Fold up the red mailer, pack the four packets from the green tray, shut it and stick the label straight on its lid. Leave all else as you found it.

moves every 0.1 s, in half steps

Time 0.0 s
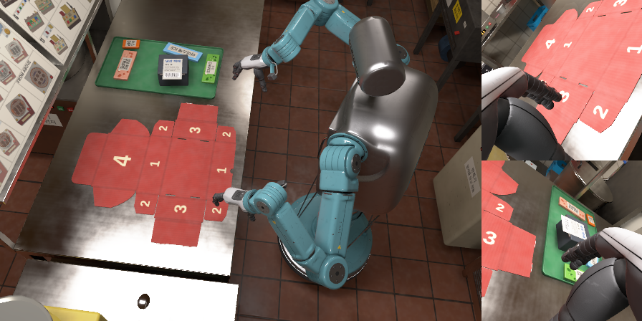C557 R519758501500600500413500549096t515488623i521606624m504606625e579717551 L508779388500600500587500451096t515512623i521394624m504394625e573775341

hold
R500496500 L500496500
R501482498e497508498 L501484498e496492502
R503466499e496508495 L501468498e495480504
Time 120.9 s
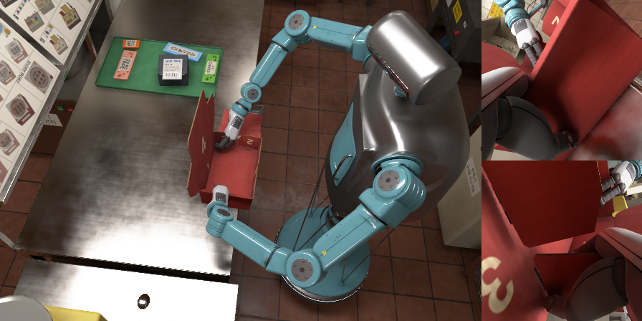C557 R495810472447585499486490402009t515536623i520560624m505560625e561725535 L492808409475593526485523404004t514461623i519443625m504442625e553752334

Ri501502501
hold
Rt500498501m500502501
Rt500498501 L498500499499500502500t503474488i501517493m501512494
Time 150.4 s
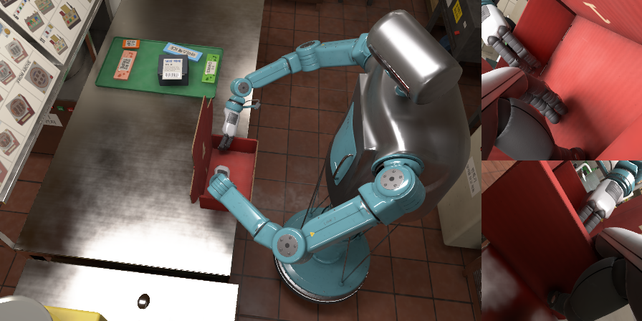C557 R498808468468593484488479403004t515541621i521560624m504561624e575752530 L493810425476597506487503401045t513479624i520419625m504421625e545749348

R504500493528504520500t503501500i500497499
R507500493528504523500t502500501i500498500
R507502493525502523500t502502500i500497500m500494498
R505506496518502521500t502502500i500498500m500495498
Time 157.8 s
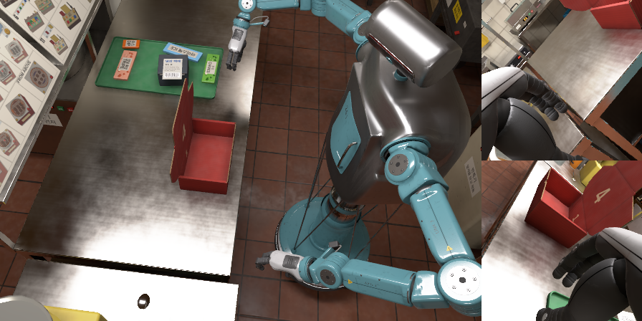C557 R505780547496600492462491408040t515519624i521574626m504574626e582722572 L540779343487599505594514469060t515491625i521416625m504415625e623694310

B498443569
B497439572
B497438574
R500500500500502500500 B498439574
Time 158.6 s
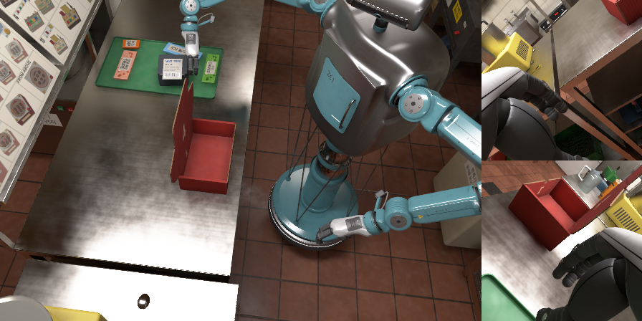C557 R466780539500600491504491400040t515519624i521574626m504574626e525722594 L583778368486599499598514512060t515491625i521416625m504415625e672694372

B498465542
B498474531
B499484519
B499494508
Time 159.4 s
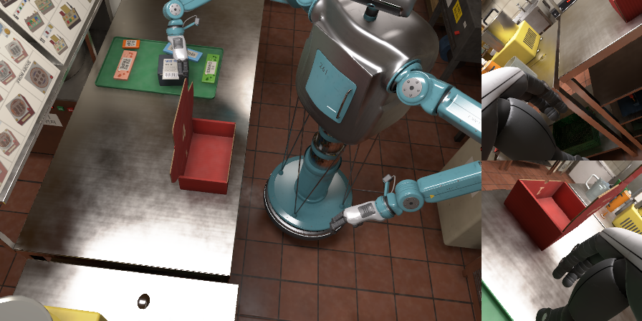C557 R457780533501600491514491401040t515519624i521574626m504574626e510722595 L591779376486599497597514522060t515491625i521416625m504415625e680694390

hold
hold
R496504559502514504500t500498500i500502500m500502500
R491510618506528509500t500492500i500508500m500508500
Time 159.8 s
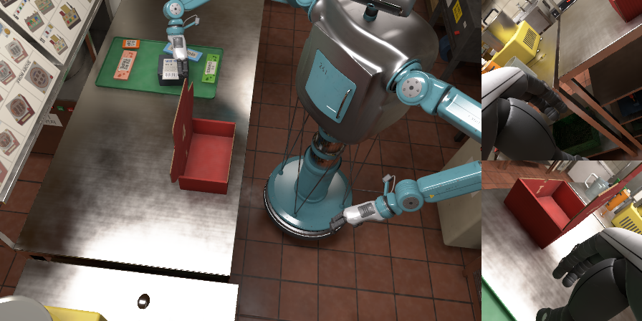C557 R457780538500600492510492401040t515519624i521575626m504575626e512721598 L591779376486599497597514522060t515491625i521416625m504415625e680694390

R491512648507532512500t500486500i500513500m500513500
R493510645507532512500t500486500i500514500m500514500
R490512643507534512500t500490500
R490512643508534510500
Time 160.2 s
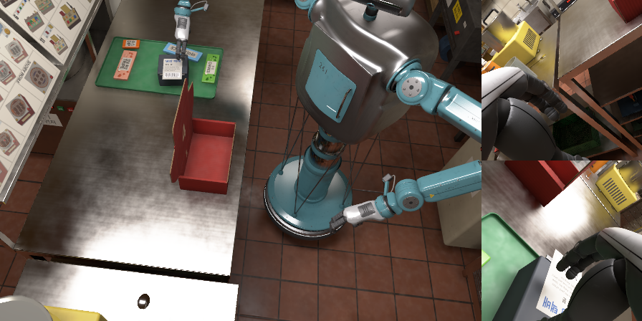C557 R454783569490599498487496401069t515505624i521589626m504589626e522709610 L591779376486599497597514522060t515491625i521416625m504415625e680694390

R489512644510532511500
R489510636508530510500
R494506584505520508500
R498502529
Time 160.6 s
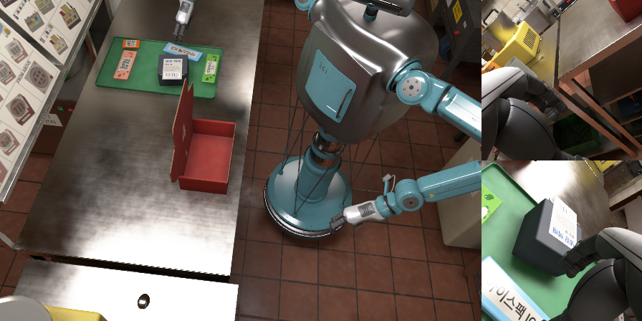C557 R452785595484599505467499406072t515503624i521590626m504591626e526703613 L591779376486599497597514522060t515491625i521416625m504415625e680694390

hold
hold
hold
R500500500
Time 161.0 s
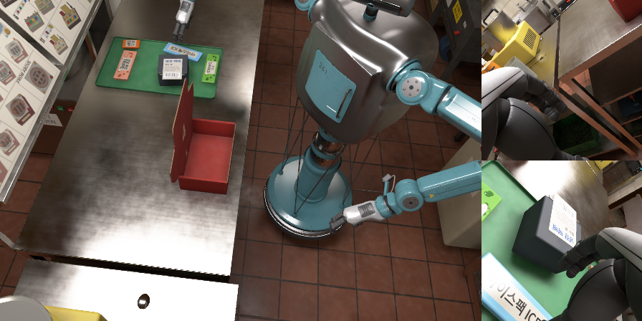C557 R452785595483598506467500406072t515503624i521590626m504591626e526703613 L591779376486599497597514522060t515491625i521416625m504415625e680694390

R501508498499500497500
R498544492496502488500
R497580486492502479500
R496594483492502479500
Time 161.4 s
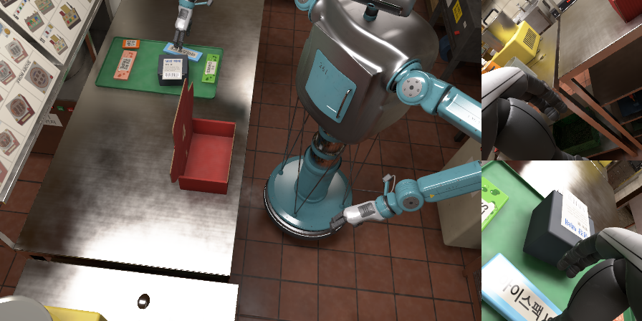C557 R452796593494600502466500406072t515503624i521590626m504591626e522712610 L591779376486599497597514522060t515491625i521416625m504415625e680694390

R497586486495502482500
R500566493496502491500
R500548496
R500526500
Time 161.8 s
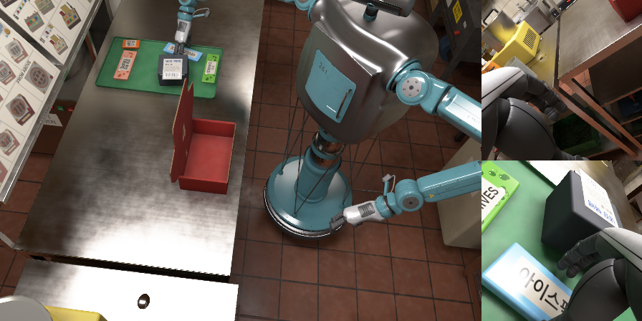C557 R452809591500600499465499406072t515503624i521590626m504591626e517726602 L591779376486599497597514522060t515491625i521416625m504415625e680694390

hold
hold
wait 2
Rt500503500i500499500m500497500
Rt500506500i500497500m500495500
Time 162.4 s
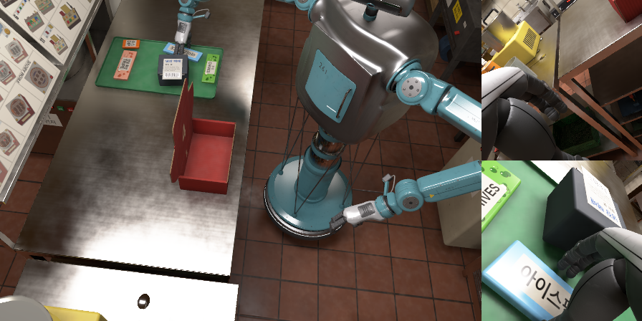C557 R452809592500600500465500406070t515504624i521590626m504589626e517727601 L591779376486599497597514522060t515491625i521416625m504415625e680694390

hold
Rt500505500i500497500m500495500
Rt500505500i500497500m500495500
Rm500495500
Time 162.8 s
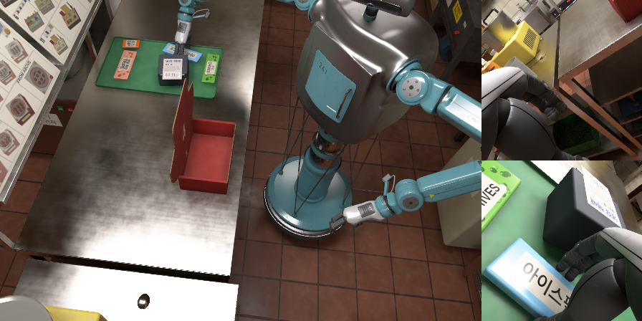C557 R452809592500600500465500406059t515510624i521586626m504583626e517727601 L591779376486599497597514522060t515491625i521416625m504415625e680694390

Rt500504500i500497500m500495500
Rt500504500i500497500m500494500
Rt500499500i500497500m500500499
Ri500496500
Ri500496500
Ri500496500
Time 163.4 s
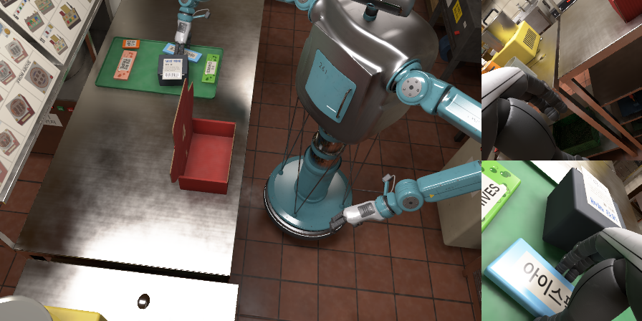C557 R452809592500600500465500406057t515510624i521581626m504582625e517727601 L591779376486599497597514522060t515491625i521416625m504415625e680694390

Rt500504500i500499499m500499500
Rt500509499i500497499m500498500
Rt501515499i500494499m500496500
Ri499492500m500496500
R500498500t501514499i499490499m500494499
R500484500
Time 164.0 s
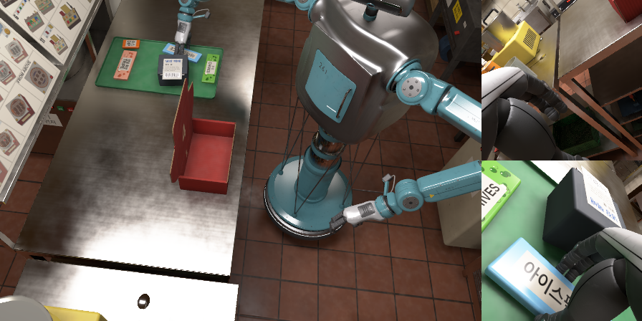C557 R452809592499600500465500406053t515513624i521581626m504581625e517727601 L591779376486599497597514522060t515491625i521416625m504415625e680694390

R500466500
R502452501i500491499
R502452501
R500468500
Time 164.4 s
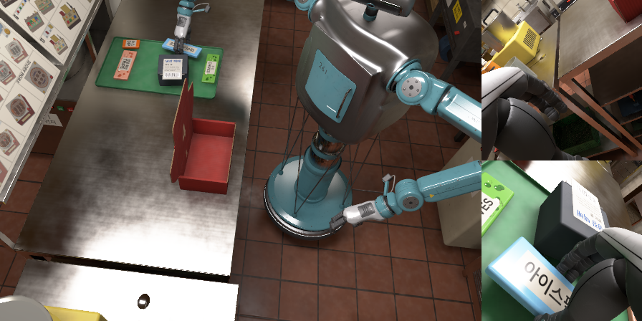C557 R452801592499600500465500406053t515512624i521580625m504580625e519720606 L591779376486599497597514522060t515491625i521416625m504415625e680694390

hold
hold
R500498500
hold
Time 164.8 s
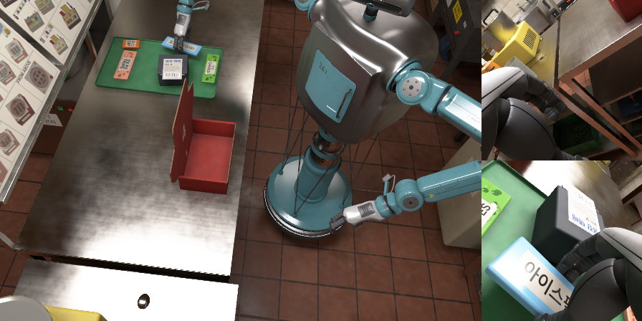C557 R452799592500600500465500406053t515512624i521580625m504580625e519719606 L591779376486599497597514522060t515491625i521416625m504415625e680694390

hold
hold
Re492492497
hold
R497498501500500500500
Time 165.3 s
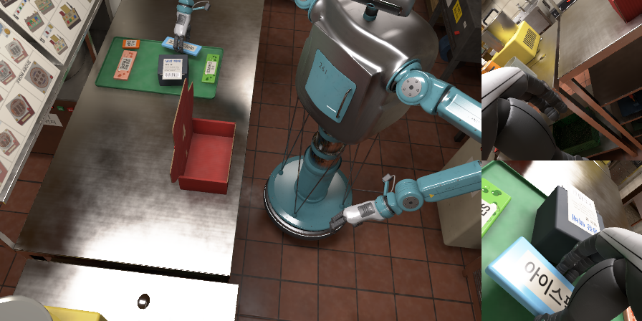C557 R452799592499600500465500406053t515512624i521580625m504580625e519718606 L591779376486599497597514522060t515491625i521416625m504415625e680694390

Re493494496
R503484499
R507440497
R517412485500504500500
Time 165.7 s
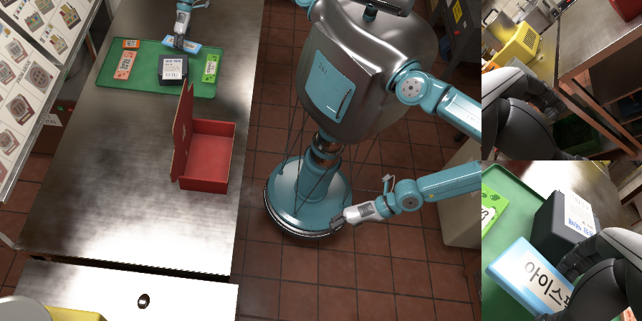C557 R452794591500600500465500406053t515512624i521580625m504580625e520714608 L591779376486599497597514522060t515491625i521416625m504415625e680694390

R531424456500512500500
R544454424500518500500
R551482402500524500500
R553496394500526500500e531472518
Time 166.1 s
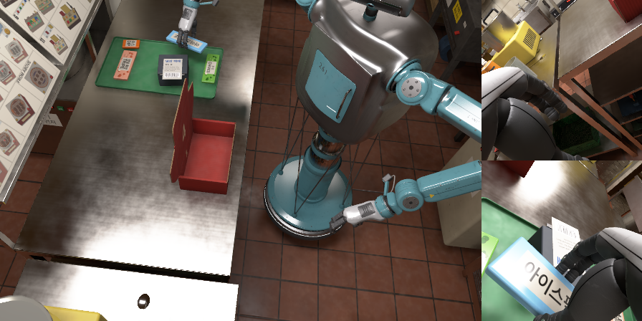C557 R461783578500600501453501412053t515512624i521580625m504580625e530702615 L591779376486599497597514522060t515491625i521416625m504415625e680694390

R551498397498524499500
R547498404498522499500t500514498
R544500412498520499500
R540498419498520499500
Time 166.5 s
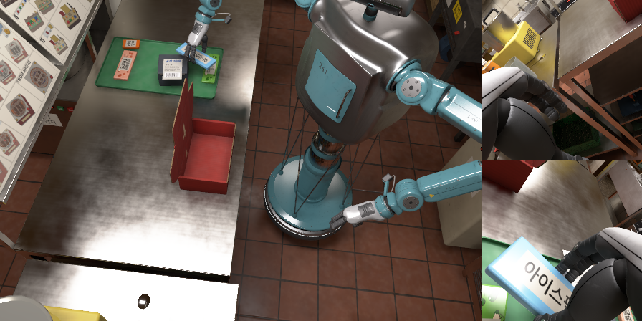C557 R471783558500600501439501420053t515512624i521580625m504580625e532698616 L591779376486599497597514522060t515491625i521416625m504415625e680694390

R539498423498520499500
R544500416498522499500
R546500406498524499500
R548500398499526502500
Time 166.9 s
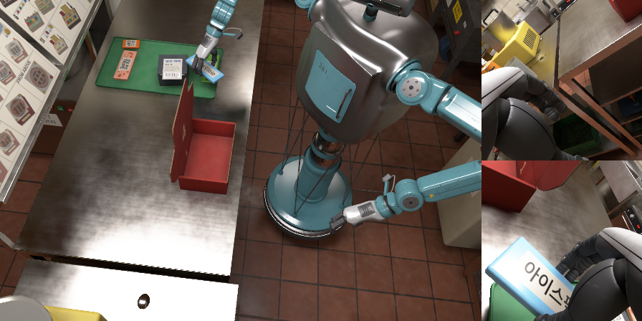C557 R480783540501600501428501431053t515512624i521580625m504580625e528702614 L591779376486599497597514522060t515491625i521416625m504415625e680694390

R550498392499528502500
R552498389499530502500e436582440
R550498387499530502500e429590414
R540498385500530500500
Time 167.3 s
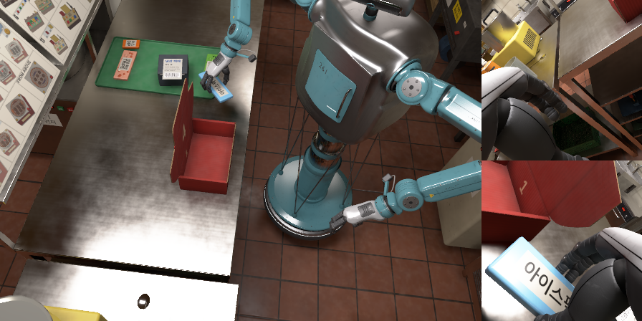C557 R491783516500600500415500447053t515512624i521580625m504580625e515719602 L591779376486599497597514522060t515491625i521416625m504415625e680694390

R518500383500534500500
R499502379500536500500
R487502375500538500500e456558339
R481502377500538500500e468534338
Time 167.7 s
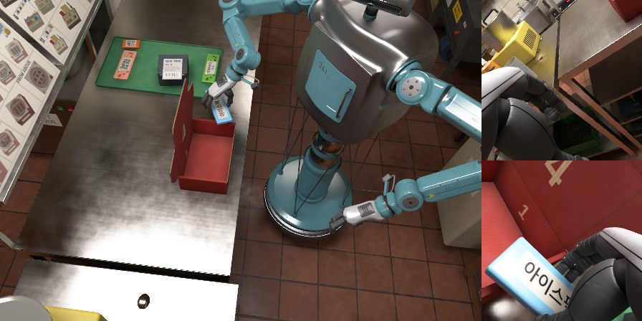C557 R492784491500600500404500471053t515512624i521580625m504580625e503737571 L591779376486599497597514522060t515491625i521416625m504415625e680694390

R480500376500538500500
R480502376500536500500
R480502376500536500500
R483518389500532500500
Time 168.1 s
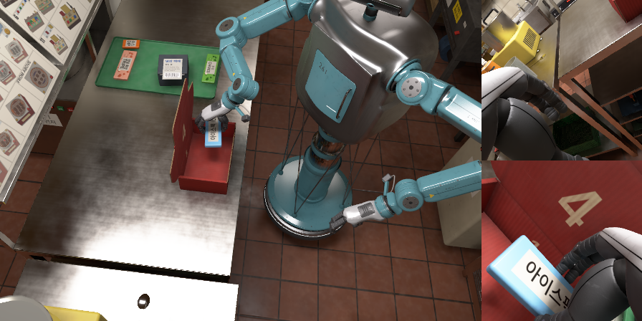C557 R487784465501600500400501498053t515512624i521580625m504580625e503741538 L591779376486599497597514522060t515491625i521416625m504415625e680694390

R487546413499524502500
R491578444499514502500
R493606467e536530462
R496606483e531528477
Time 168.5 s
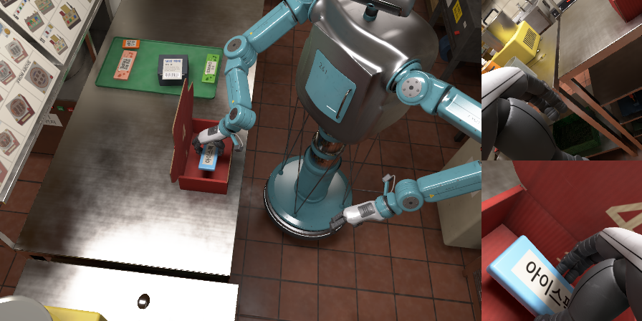C557 R485799451500600501401500511053t515512624i521580625m504580625e511745521 L591779376486599497597514522060t515491625i521416625m504415625e680694390

R499576494
R500542500
R501518503
hold
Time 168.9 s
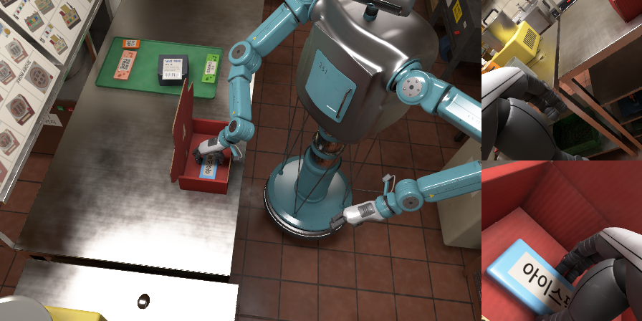C557 R485809450500600500401500510053t515512624i521580625m504580625e515748520 L591779376486599497597514522060t515491625i521416625m504415625e680694390

R499502502
hold
R499502502500502500500t500511499i500493499
Rt500504500i500498500m500498500
Rt500499500i500501500m500501500
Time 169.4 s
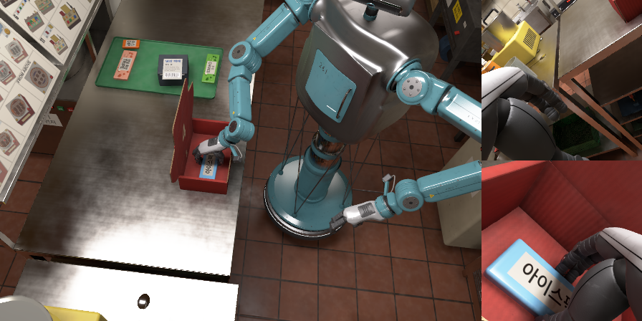C557 R485809450500600500401500511056t515510624i521581625m504581625e515748520 L591779376486599497597514522060t515491625i521416625m504415625e680694390

Rt500499500i500502500m500502500
Rt500499500i500502500m500502500
Rt500498500i500503500m500503500
Rt500495500i500505500m500505500
Rt500492500i500508500m500508500
Rt500494500
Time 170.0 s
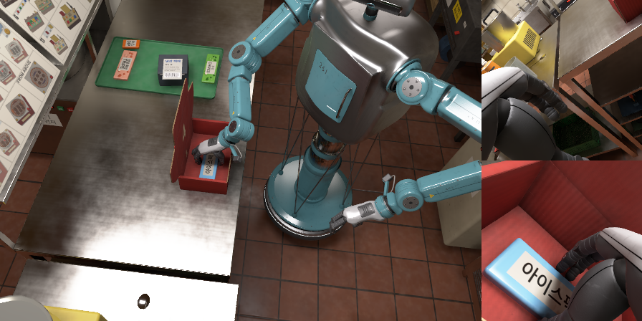C557 R485809450500600500401500511066t515506624i521586625m504586625e515748520 L591779376486599497597514522060t515491625i521416625m504415625e680694390

Rt500497500
hold
Rm500501501
R500494500
R500448500
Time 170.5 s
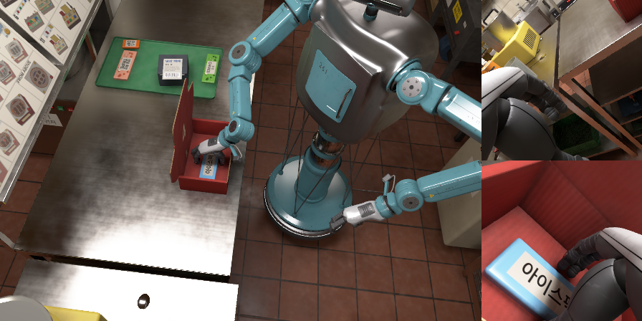C557 R485809450500600500401500511073t515503624i521590625m504591625e515748520 L591779376486599497597514522060t515491625i521416625m504415625e680694390

R499394502
R503378514e462458519
R505396537504500498500e462462530
R511436576508500498500e465482558
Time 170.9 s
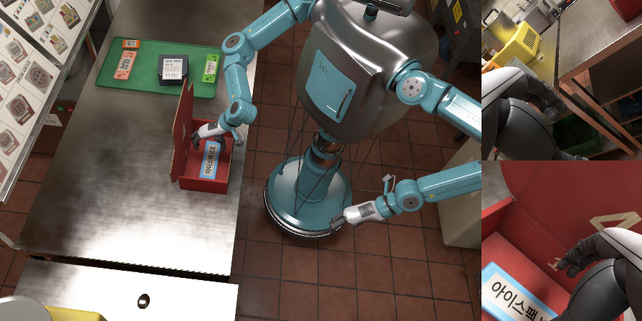C557 R486787454500600500401500511073t515503624i521590625m504591626e508741524 L591779376486599497597514522060t515491625i521416625m504415625e680694390

R517474615511500498500e471502590
R520496636513500499500e478508609
R520500641513500499500e486504615
R521502642514500497500e488490616
